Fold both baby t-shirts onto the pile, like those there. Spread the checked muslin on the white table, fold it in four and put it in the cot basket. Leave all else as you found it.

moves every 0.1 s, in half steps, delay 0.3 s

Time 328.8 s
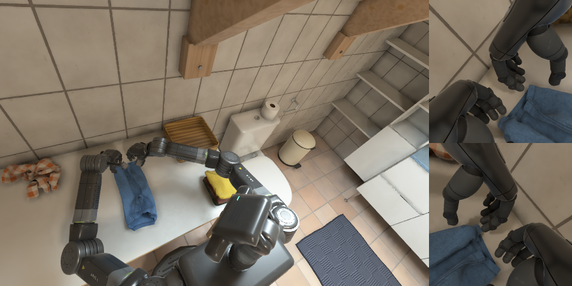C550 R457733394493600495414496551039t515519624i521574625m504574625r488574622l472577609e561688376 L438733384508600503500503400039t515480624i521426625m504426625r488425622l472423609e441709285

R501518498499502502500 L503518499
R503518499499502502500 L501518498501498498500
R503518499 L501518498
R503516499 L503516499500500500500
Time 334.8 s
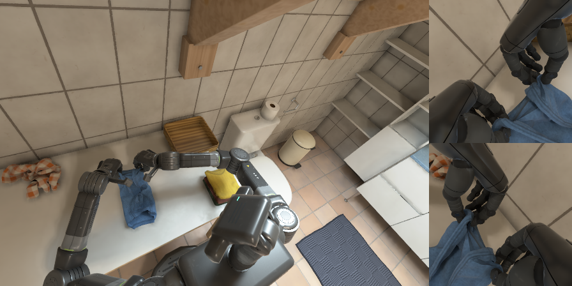C550 R468719375484599504417484553001t516542622i521558625m504556624r488554622l472556609e572687382 L446718365504599516503516401002t516459622i521442625m504441625r488445622l472444609e436712266

hold
hold
hold
hold
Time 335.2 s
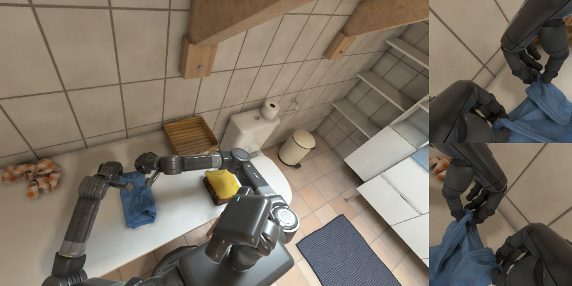C550 R469717373483598506417482553001t516542622i521558625m505556624r488554622l472556609e573687382 L447717362504598517503517402002t516459622i521442625m504441625r488445622l472444609e436712263

B496500500
B484500500
L503496497501500503500 B469500500
B462500500
B466500500
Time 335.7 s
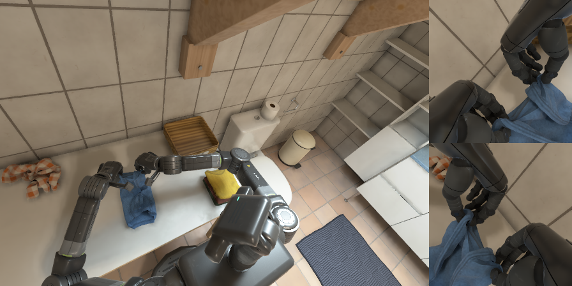C550 R469718373483598506417483553001t516542622i521558625m505556624r488554622l472556609e573687381 L447717362504598517503517401002t516459622i521442625m504441625r488445622l472444609e436712262

B481500500
hold
hold
hold
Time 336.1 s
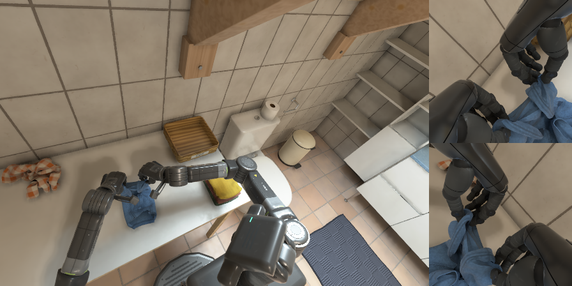C550 R477716359483598507417482553001t516542622i521558625m505556624r488554622l472556609e580687370 L455715348503598518503518402002t516459622i521442625m504441625r488445622l472444609e442712250

hold
hold
hold
hold
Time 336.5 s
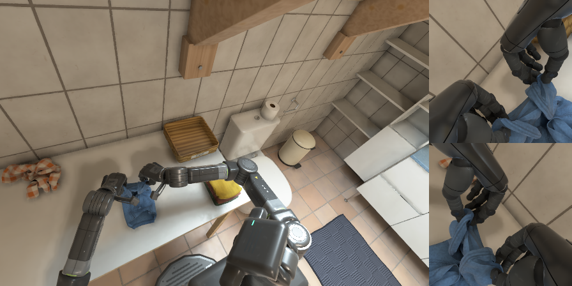C550 R476718361484598506417483553001t516542622i521558625m505556624r488554622l472556609e580687369 L454717350504599517503517401002t516459622i521442625m504441625r488445622l472444609e443712250

hold
hold
hold
hold
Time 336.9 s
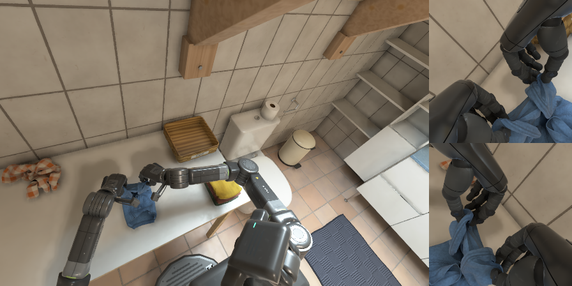C550 R477717360483598506417482553001t516542622i521558625m505556624r488554622l472556609e580687369 L455716349503598517503517402002t516459622i521442625m504441625r488445622l472444609e443712250

R506496492502500501500 L506498492502500501500
R508498486504500502500 L510502487504500502500
R512502481505498504500 L512504481506500502500
R513504479505498504500 L511504479507500503500
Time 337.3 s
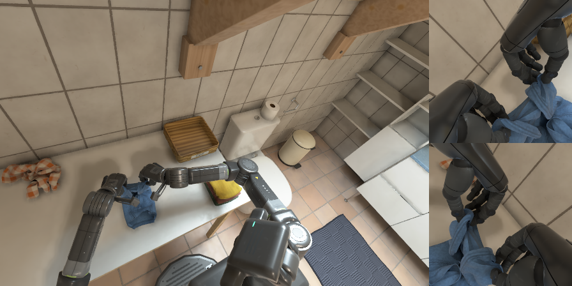C550 R477717360483598506417482553001t516542622i521558625m505556624r488554622l472556609e580687369 L454717349503598517503517402002t516459622i521442625m504441625r488445622l472444609e443712250

R514508478507500503500 L512506477507500505500
R515510476507500503500 L515508476507500505500
R515512474508500506500 L513512473508500506500
R517514475508500506500 L516514472509500504500
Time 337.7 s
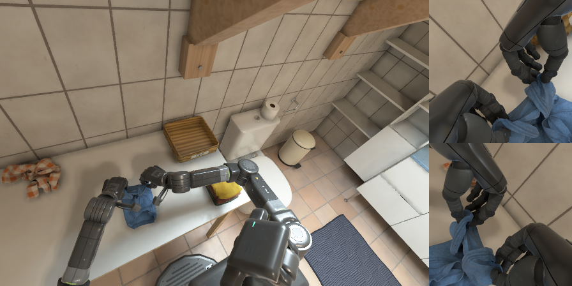C550 R478718357481598509417479552001t516542622i521558625m505556624r488554622l472556609e581688369 L456718346502598521502521402002t516459622i521442625m504441625r488445622l472444609e443713245

R518520473508500506500 L516518472508500506500
R518522473509500504500 L514520471508500506500
R515526474511500505500e503520493 L514526471510500506500
R515528476510500506500e503520493 L513528475510500506500
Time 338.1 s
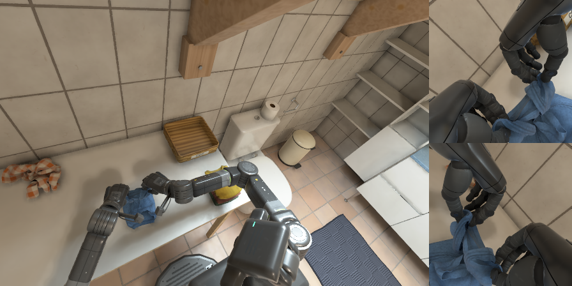C550 R481721352478596515418473550001t516542622i521559625m505556624r488554622l472556609e582692368 L458720341498596527502527404002t516459622i521442625m504441625r488445622l472444609e445715236

R513530479508500506500 L513528479508500506500
R511530483509500504500 L511528483507500503500
R510526487509500504500 L508526486507500503500
R508524486507500505500 L507524488507500505500
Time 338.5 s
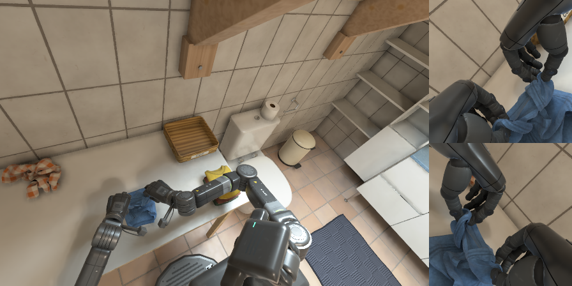C550 R484727346474594522419466548001t516542622i521559625m505556624r488554622l472556609e584698366 L461726335494594534500534406002t516459622i521442625m504441625r488445622l472444609e449718224

R506520490505500504500 L506520490507500505500
R505516493506500502500 L508516492505500504500
R503508497504500502500 L504508495
L503502499502500501500
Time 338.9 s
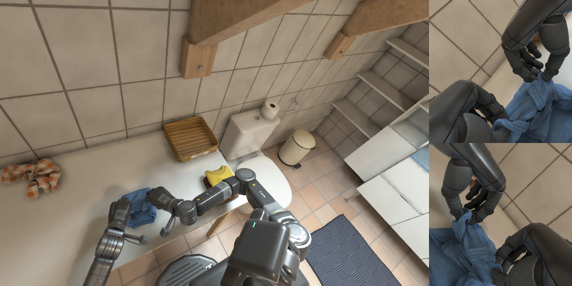C550 R485732344471592527420461546001t516542622i521559625m505556624r488554622l472556609e584701365 L462731332492592538499538408002t516459622i521442625m504441625r488445622l472444609e451719218

hold
hold
hold
hold
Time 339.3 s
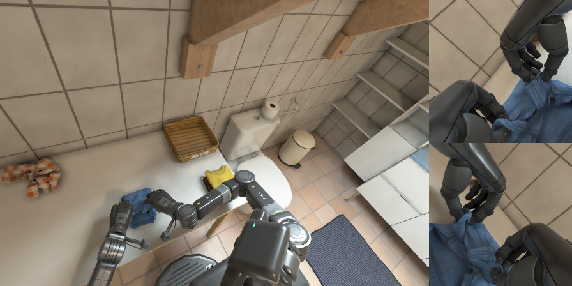C550 R485734343470591529421459545001t516542622i521559625m505556624r488554622l472556609e585703364 L463734331490591541499541409002t516459622i521442625m504441625r488445622l472444609e454720216

L502498501
R504498502 L501498503
hold
hold
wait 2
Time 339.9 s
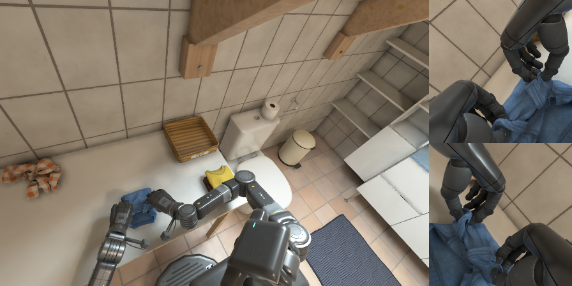C550 R486734343470591529421459545001t516542622i521559625m505556624r488554622l472556609e585703364 L463734332490591541499541409002t516459622i521442625m504441625r488445622l472444609e454720216

R499498502494500498500 L501498503494500498500
R496496505491500496500 L502496505492500494500
R495494507488502493500t500502499i500496499m499500500r500501500l500501500 L501494507490500494500t500497499i500503499m500502499r500499500l500498500
R496494505488502493500t499495501i500501500m500504501r500505500l500506500e491484505 L501496507488498493500t499505501i500498500m500498500r500494500l500494500
R498494506487502495500t499489502i500504500m500507501r500509500l499509500 L500494506488498493500t499510502i500495501m500495500r500491500l499491500
R498494506489500495500m500505501r500507500l500507500 L501494507488500493500r500493500l500493500
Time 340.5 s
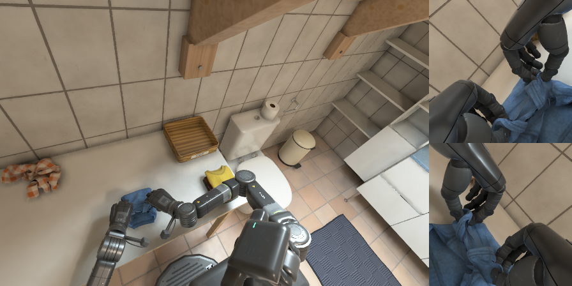C550 R485734343471592526420462547001t516542622i521559625m505556624r488554622l472556609e585703364 L463734332492592538499538408002t516459622i521442625m504441625r488445622l472444609e452720218

R498494506488500493500t500489502i500507501m500507501r500508500l500508500 L501496507488500493500t500510502i500493501m500494501r500493500l500493500
R496494505488500493500t500496501i500503501m500503501r500503500l501503500 L501496507487500495500t500504501i500497500m500498500r500497500l501497500
R496494505487502495500t500493500i500506500m500507500r500507500l501507500 L501496507489498495500t500506500i500494500m500494500r500494500l500494500
R498494506489502495500t500499500i500501500m500501500r500502500l501502500 L501496507490498494500t500501500i500499500m500499500r500498500l500498500
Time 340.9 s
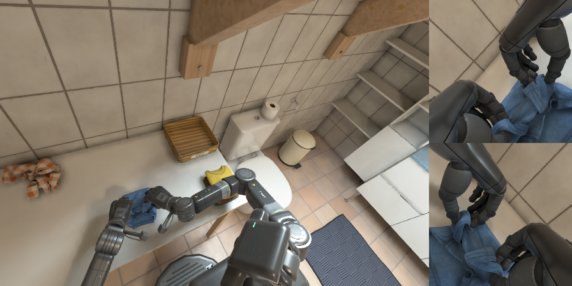C550 R484734344476595518419470550014t515533624i521562625m504562625r488562621l472564609e584700365 L463733333497595530502530405014t515467624i521438625m504437625r488438622l472436609e450719223

R498496506489500491500t500495500i500505500m500505500r500505500l500505500 L501496507485500494500t500505500i500496500m500495500r500495500l500495500
R496496505487500486500t500498500i500502500m500501500r500502500l500501500 L501496507481500494500t500502500i500498500m500499500r500498500l500498500
R495496507485500485500t500496500i500504500m500504500r500504500l500504500 L501496507480500496500t500504500i500496500m500496500r500496500l500496500
R495496507485500485500t500499500i500501500m500501500r500501500l500501500 L499496508478500495500t500502500i500498500m500499500r500499500l500499500
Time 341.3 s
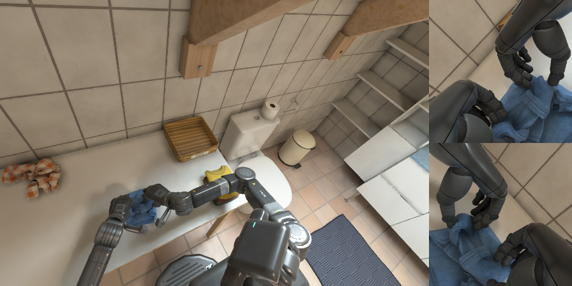C550 R483733345481598510418479553026t515526624i521567625m504568625r488568621l473570609e583699365 L463733335501598522504522402026t515473624i521433626m504432625r488432622l472430609e448719229

R495496507487500486500t500497500i500503500m500503500r500502500l500503500 L499496508477500497500t500503500i500497500m500497500r500498500l500497500
R496498505487500486500 L501496509480500496500
R496496505485500485500t500497500m500503500r500502500l500503500 L501498507480500496500t500502500i500498500m500497500r500498500l500497500
R498496506485500483500i500501500r500502500 L501498507480500496500t500502500i500498500r500498500
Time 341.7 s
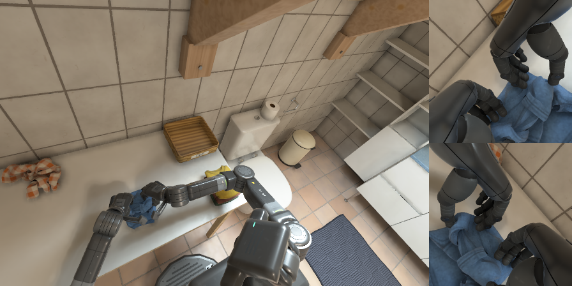C550 R482733346491600500417493555032t515523625i521571625m504571626r488571622l473573610e579696365 L462733336505600507504507400032t515477624i521429626m504429625r488429622l472427609e446717237

R497496507487500484500t500498500i500502500m500502500r500502500l500502500 L501496509480500496500t500502500m500498500r500498500l500498500
R496498505487500486500e479484498 L499496508480498496500
R498498504r500501500 Lr500499500
L502498501496500500500
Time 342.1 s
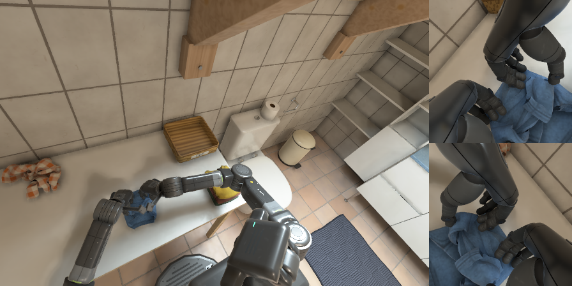C550 R481733347503599489417508555037t515521625i521573625m504573626r488573622l472576610e575693365 L462733337508599492504492400037t515479624i521427626m504427625r488427622l472424609e445715247

hold
hold
hold
hold
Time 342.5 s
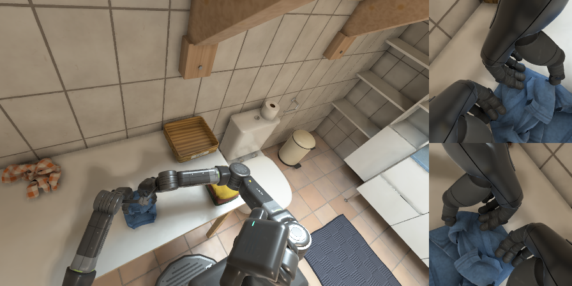C550 R481733348510598483418517554040t515520624i521574625m504574626r488575622l472577610e573691364 L462733338510598483505483402039t515480624i521426626m504426625r488425622l472423609e445714252

hold
R504500495499500497500 L504500495497500501500
R508500492497500497500 L506502492496500500500
R509500489495500496500 L509502489494500500500
R509500489496500494500 L510502487494500500500
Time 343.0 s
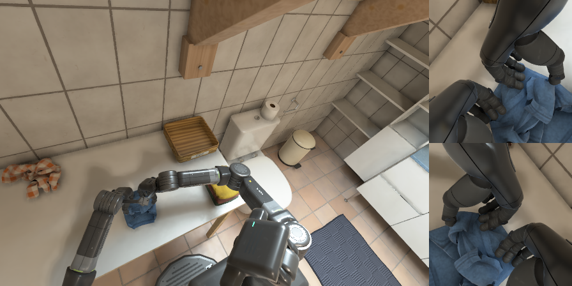C550 R481733347510598483418518554040t515519624i521574625m504574626r488575622l472577610e572691364 L462733337510598483505482402039t515480624i521426626m504426625r488425622l472423609e445714252

R510500487 L509500489494502500500
R510498487497500497500 L508500486
R510498487497500497500 L509498484496500500500
R509496484497500497500 L511498483496500500500
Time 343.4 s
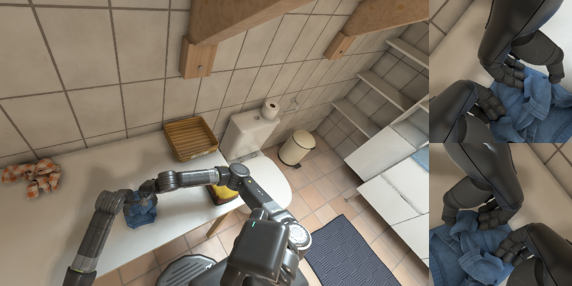C550 R482733345513597481418522553040t515519624i521574625m504574626r488575622l472577610e572691364 L463734335510597478504478403039t515480624i521426626m504425625r488425622l472423609e445714252

R510498482499500497500 L511498485496500500500
R511498483499500497500 L511500485
R511498483499500497500 L511498483496500500500
R510498482497500497500 L511498483
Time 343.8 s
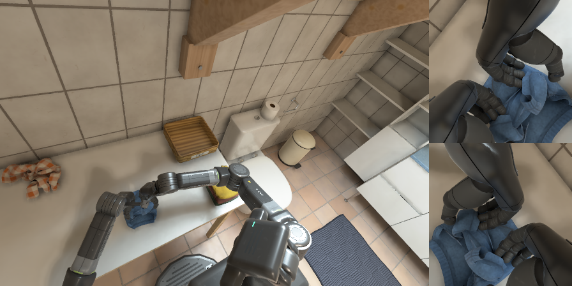C550 R484733342515597479419525553040t515519624i521574625m504574626r488575622l472577610e572692364 L465734332510597476504476403039t515480624i521426626m504425625r488425622l472423609e444714251

R510498482 L511498483
R511498483 L510500482498500499500
R511498483 L510500482
R511500483 L511500483
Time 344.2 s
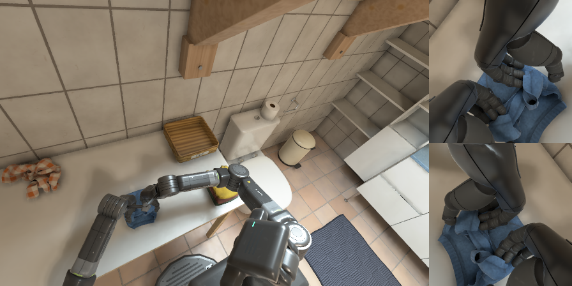C550 R486733339518596478419527553040t515519624i521575625m504574626r488575622l472577610e571692364 L467734329510596474504473404039t515480624i521426626m504425625r488425622l472423609e444714250

R511502483 L511500483
R511502483 L510500480
R511502483 L510500480
R510502482 L511500483
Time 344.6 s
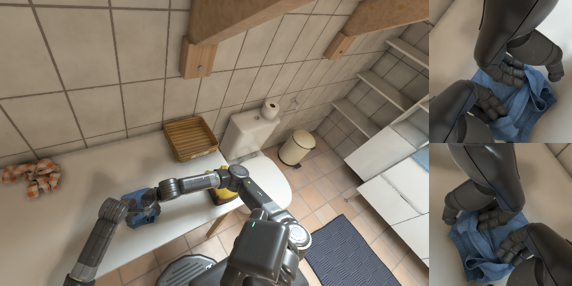C550 R487734335518596478419527553040t515519624i521575625m504574626r488575622l472577610e572693363 L468735325510596473504473404039t515480624i521426626m504425625r488425622l472423609e444714247

R510502480 L511502483
R512502481 L510502480
R513504479 L510502480
R512504481 L510502480
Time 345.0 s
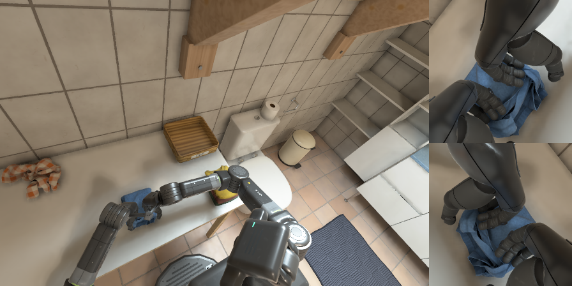C550 R489735331518596478419527553040t515519624i521575625m504574626r488575622l472577610e572694363 L470735321510596473504473404039t515480624i521426626m504425625r488425622l472423609e444714243

R510502482 L511502483
R511500485e500496500 L508500486
R510498487 L507498488
R508494490 L506494490502500501500
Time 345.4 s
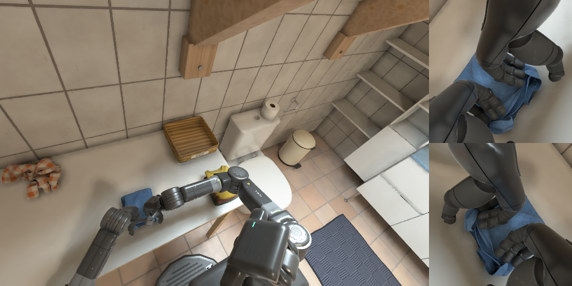C550 R491736328518596478419527553040t515519624i521574625m504574626r488575622l472577610e572696363 L472736317510596473504473404039t515480624i521426626m504425625r488425622l472423609e444714239

R506486492501500503500 L508484492
R506476492 L506474492504500502500
R507468494503500503500 L505466493504500500500
R506466496 L504464495
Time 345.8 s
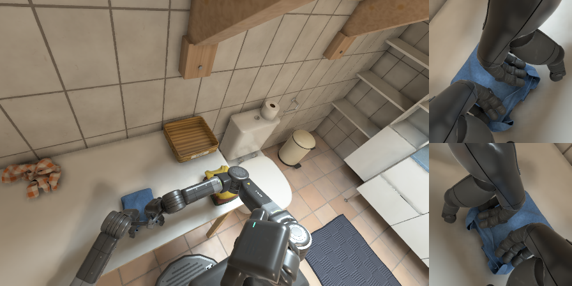C550 R493735326518596478419527553040t515519624i521574625m504574626r488575622l472577610e573695363 L473736315510596474504473404039t515480624i521426626m504425625r488425622l472423609e444714238

R503476497501500503500 L503474499502500501500
L503488499
hold
R502498501
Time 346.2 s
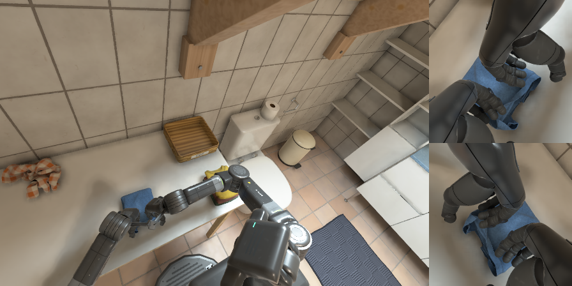C550 R493729325516597479419525553040t515519624i521574625m504574626r488575622l472577610e572693363 L473730314510597476504476403039t515480624i521426626m504425625r488425622l472423609e443712238

hold
hold
R498494510502500501500 L498494510
R493490521t500499500m500501500r500501500l500501500 L493490521502502501500t500501500i500499500r500499500
R488486530503498503500 L488488530504504502500
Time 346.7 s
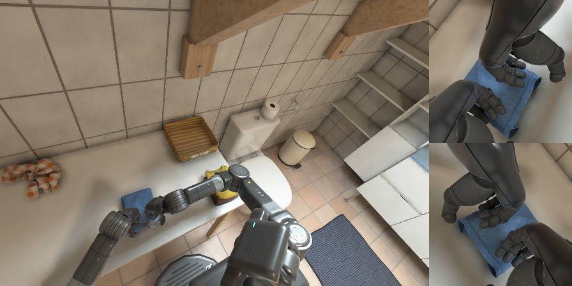C550 R493729325515597479419524553040t515519624i521574625m504574626r488575622l472577610e572693363 L473729314510597476504476403039t515480624i521426626m504425625r488425622l472423609e442712238

R485488535i500501500r500501500 L485488535504504502500t500502500i500499500m500499500l500499500
R485488537503500503500 L484488539504504500500
R485490541505500504500t500499500i500501500m500501500r500501500l500501500 L482490542506504500500i500499500m500499500r500499500l500499500
R482490542i500501500 L481492544506504502500m500499500
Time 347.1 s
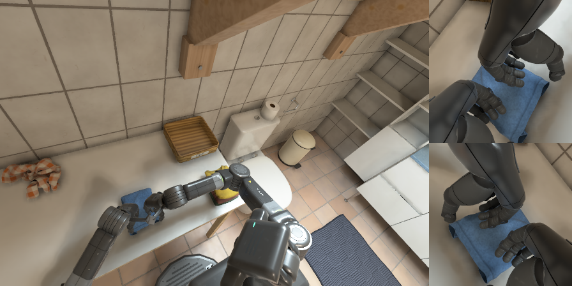C550 R491727329514597481418522553041t515519624i521575625m504575626r488575622l472577610e572691364 L471728319509597478502477403040t514481624i521425626m504425625r488425622l472423609e442712241

R481492544505500504500t500499500r500501500 L481492544506504502500i500499500r500499500l500499500
R481496546505500504500 L482494547506504502500
R480498548505500504500t500499500i500501500m500501500r500501500l500501500 L482498549506504500500t501501500i500499500m500499500r500499500
R480502548504500506500e502490505 L480502548506504500500
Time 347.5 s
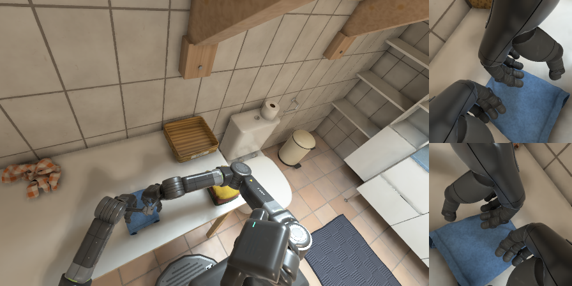C550 R487726338512598483418520553043t515518624i521576625m504576626r487576622l472578610e573690365 L467726328508598480499480402043t514482624i521424626m504424625r487424622l472422609e442711248

R481504546504500506500e503494503 L481504546506504500500l500499500
R483508545504500506500e502500501 L483506545508502501500t500501500
R483508541 L484508543508502501500
R486512538502500505500 L486512538506502500500
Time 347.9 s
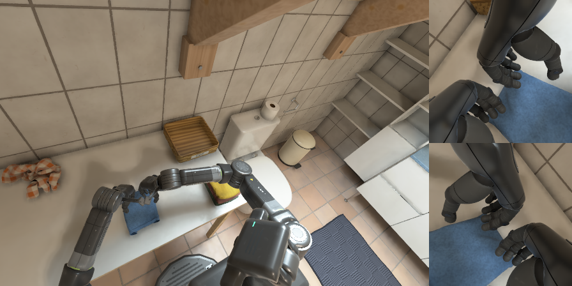C550 R482726348509599486417515554044t514517624i521577625m504577626r487577622l472579610e573688366 L462726338507598484496484401044t515483624i521423626m504423625r487423622l472421609e443711254

R486512533502500505500t501499500l500501500 L487510536504502500500
R489512530502500505500 L489510532504502502500
R490508524503500503500 L492510525504502502500
R496504514 L496506514
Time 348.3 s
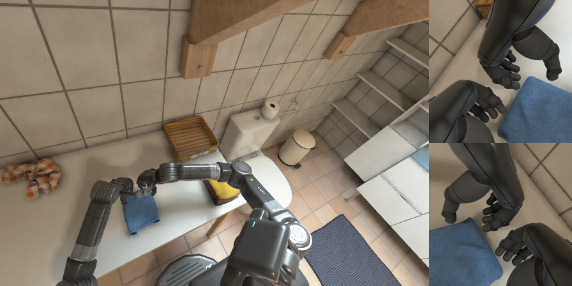C550 R478729357506599487416512554045t514517624i521577625m504577626r487577622l472579610e573688366 L459729347507599488495488401045t515483624i521423626m504423625r487423622l472421610e445711259

hold
R503498499
hold
hold
